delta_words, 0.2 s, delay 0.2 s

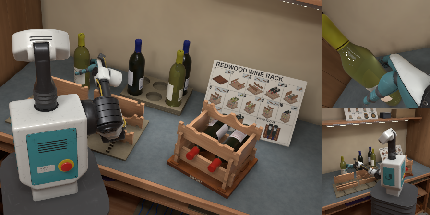R -268 1137 1749, -91 35 23, 24 0 97, 96, tips 15 -11 123, 21 105 124, 4 105 125, -13 106 121, -28 104 102. Base. Camera 1262, 6 61 79, 100 -10 0

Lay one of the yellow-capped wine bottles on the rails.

R left 16 down 6 away 4 tipaway 0t500500500i500500500m500499500r500500500l500500500 B500500500
